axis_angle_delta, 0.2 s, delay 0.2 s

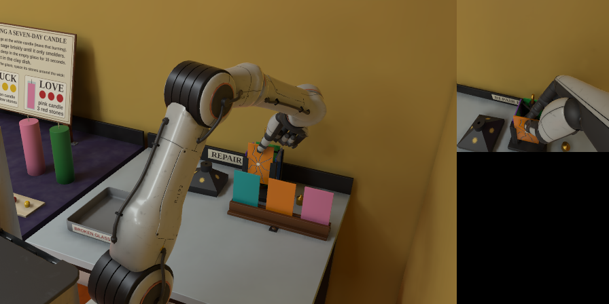R 744 86 1047, -3 52 -86, 100 9 2, 0, tips 21 56 176, 23 76 178, 9 61 94, -14 58 84, -31 58 76. Base. Camera -410 -451 1667, 77 44 -45, 51 -86 4

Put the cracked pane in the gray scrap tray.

position: 0.1 0.0 6.0; rotation: 0.22 0.52 0.83 0.1; thumb: 0.1 1.2 -0.4; index: 0.2 -1.2 -0.4; middle: 0.0 0.2 -0.4; ring: 0.0 0.2 -0.4; little: 0.0 0.1 -0.2
base: 0.0 0.0 0.0
